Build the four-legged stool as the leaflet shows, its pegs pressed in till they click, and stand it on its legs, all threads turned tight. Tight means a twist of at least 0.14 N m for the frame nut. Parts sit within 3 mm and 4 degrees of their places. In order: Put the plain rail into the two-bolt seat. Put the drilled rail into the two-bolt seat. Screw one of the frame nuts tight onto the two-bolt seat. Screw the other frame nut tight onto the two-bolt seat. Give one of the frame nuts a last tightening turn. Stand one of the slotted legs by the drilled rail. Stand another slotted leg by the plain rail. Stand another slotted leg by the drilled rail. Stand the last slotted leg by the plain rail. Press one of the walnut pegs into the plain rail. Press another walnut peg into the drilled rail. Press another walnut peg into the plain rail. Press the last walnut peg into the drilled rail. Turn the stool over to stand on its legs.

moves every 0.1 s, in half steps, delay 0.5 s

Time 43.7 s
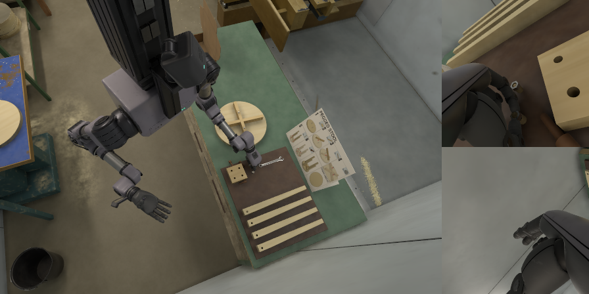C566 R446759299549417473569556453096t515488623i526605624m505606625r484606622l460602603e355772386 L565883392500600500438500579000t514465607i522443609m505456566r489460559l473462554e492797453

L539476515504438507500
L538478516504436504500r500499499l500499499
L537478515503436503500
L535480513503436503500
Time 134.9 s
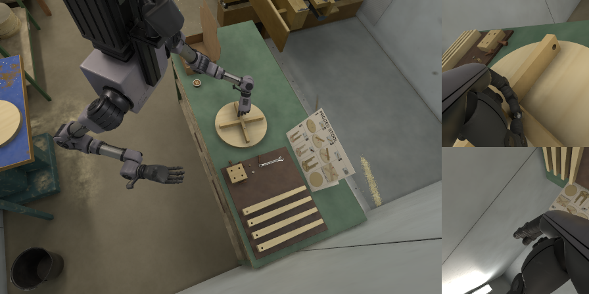C566 R458759336556417493581556483096t515488623i526605624m505606625r484606622l460602603e340772382 L549871479501600500514500599001t517466608i522442610m505456565r488459558l473462553e484788505

hold
Lt504487494i499513492
Lt501498499i500502499
Lt500501500i500499500
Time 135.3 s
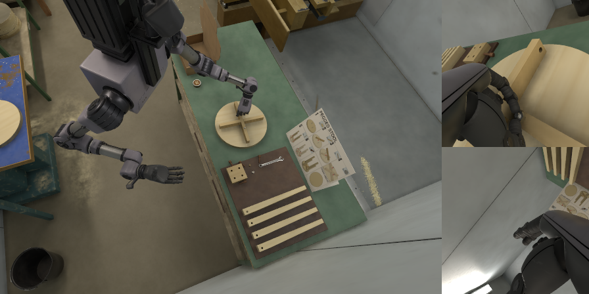C566 R458759336556417493581556483096t515488623i526605624m505606625r484606622l460602603e340772382 L549871479500600500531500595000t515465608i522443610m505456564r488459557l473461552e489786501

hold
Lt500502500i500499500
Li500499500
Lt500505501i500496500
Li500495500
Lt500505500
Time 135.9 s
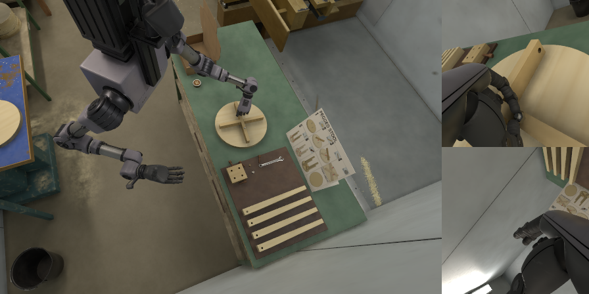C566 R458759336556417493581556483096t515488623i526605624m505606625r484606622l460602603e340772382 L549871479500600500532500595001t512465608i522443610m505455563r488458556l472460551e489786501

Lt500504500i500499500
L501498501
L503488500i500501500
L501474499t501499500i500499500m500501503r500501503l500501502
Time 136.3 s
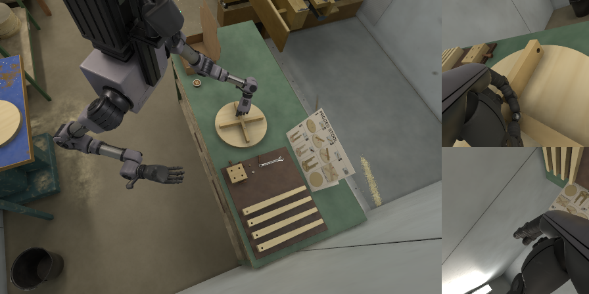C566 R458759336556417493581556483096t515488623i526605624m505606625r484606622l460602603e340772382 L548871479500600500532500595005t512468608i522440610m505455563r488458556l472460551e488786501

L500458500t502498500i500499500m500501507r500501505l500501504
L499458501t502498500m500502507r500501505l500501505
L500476500t502499500m500500506r500501506l500501505
L500494497m500500505r500501505l500501504
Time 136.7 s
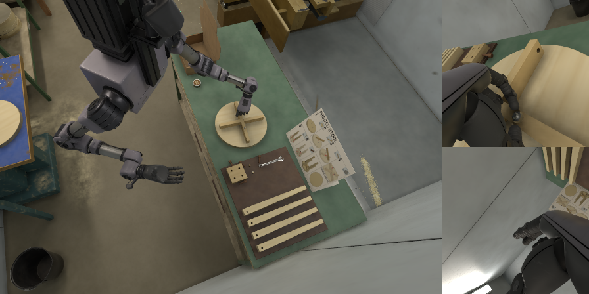C566 R458759336556417493581556483096t515488623i526605624m505606625r484606622l460602603e340772382 L549871480500600500532500595010t512472608i522438610m505455563r488458556l472460551e488786501

Lr500501504l500501503
hold
B501501497
L500500500 B503503487
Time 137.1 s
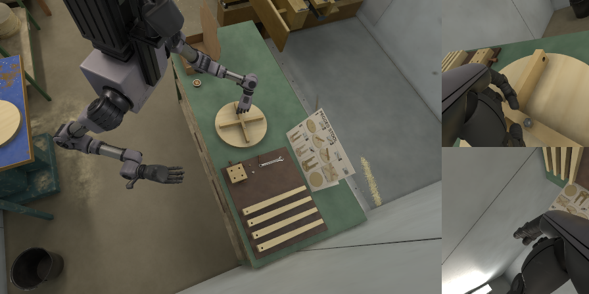C566 R458759336556417493581556483096t515488623i526605624m505606625r484606622l460602603e340772382 L549863480500600500532500595008t514470608i522437610m505457570r488459561l473461556e485787506

B505507472
B507512457
B509515445
B511517436
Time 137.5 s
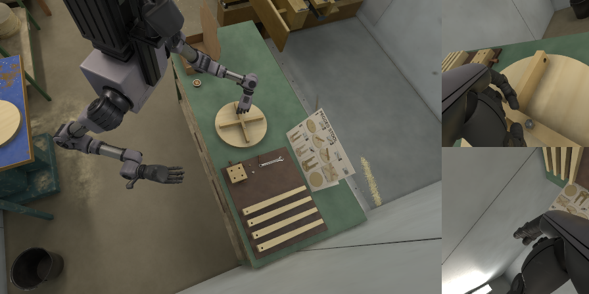C566 R458759336556417493581556483096t515488623i526605624m505606625r484606622l460602603e340772382 L549863479500600500532500595008t515470608i522437610m505457574r489460566l473463559e485787507

B512518434
B512518435
B511516440
B509513449
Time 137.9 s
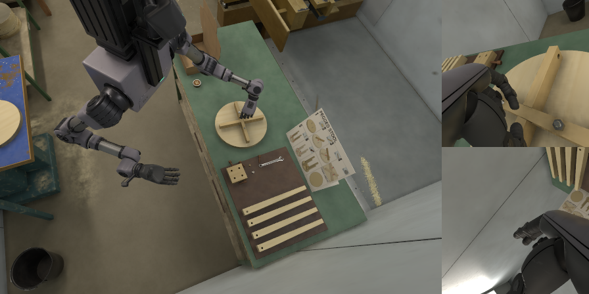C566 R452759335555417488579556475096t515488623i526605624m505606625r484606622l460602603e339772390 L556863468500600500541500591008t515470608i522437610m505457574r489460566l473463559e493787503

B506509463
B504505480
hold
hold
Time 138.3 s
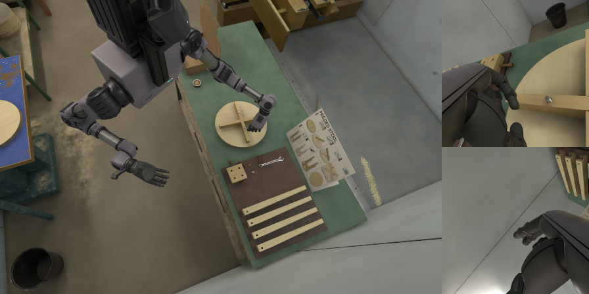C566 R440759334552417477572556460096t515488623i526605624m505606625r484606622l460602603e340772410 L569863444500600500558500581008t515470608i522437610m505457574r489460566l473463559e514787491

hold
hold
hold
L498506466503476500500t500501500i500499500
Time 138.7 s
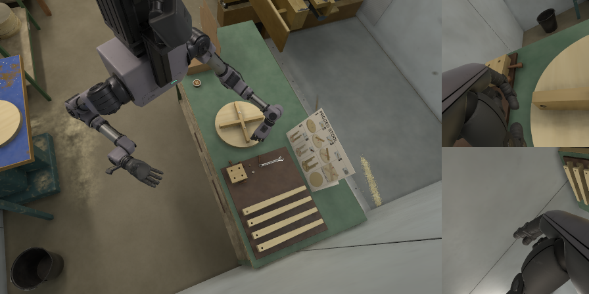C566 R434759335549417472568556453096t515488623i526605624m505606625r484606622l460602603e343772422 L573863432500600500566500575008t515470608i522437610m505457574r489460566l473463559e525787482

L497512431506450497500
L494514416506440497500
L494512422503442497500
L495512424503442497500
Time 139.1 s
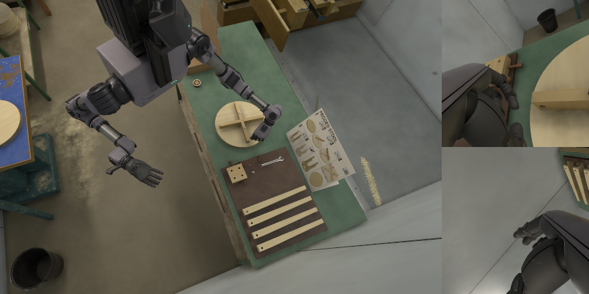C566 R434759334549417473568556453096t515488623i526605624m505606625r484606622l460602603e343772422 L573863432500600500566500575008t515470608i522437610m505457574r489460566l473463559e524787482

L494512422501440499500
L494510422500440497500
L494510425499442496500
L491510425499440496500
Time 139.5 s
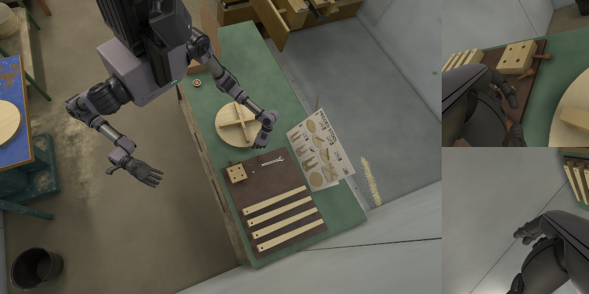C566 R434759334549417472568556453096t515488623i526605624m505606625r484606622l460602603e343772422 L572865418500600504536496593009t515471608i522436610m505457574r489460566l473463559e519790478

L491510425497440497500
L491508425494440497500
L493510432494446497500
L494528450496464496500
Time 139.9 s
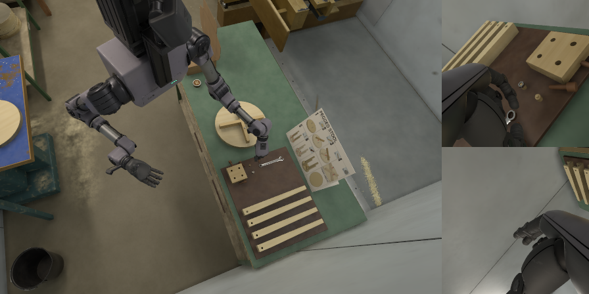C566 R434759334549417472568556453096t515488623i526605624m505606625r484606622l460602603e343772422 L571868402499600505492495600009t515471608i522436610m505457574r489460566l473463559e510794468

L496544473497482497500
L497532491499492499500
hold
hold
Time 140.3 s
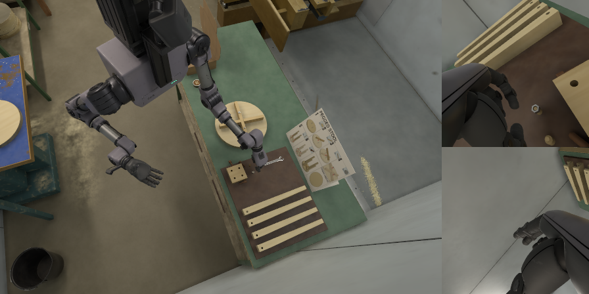C566 R434759334549417472568556453096t515488623i526605624m505606625r484606622l460602603e343772422 L570870386499600502449498586009t515471608i522436610m505457574r489460566l473463559e500796455

hold
hold
L500502500
L500510500
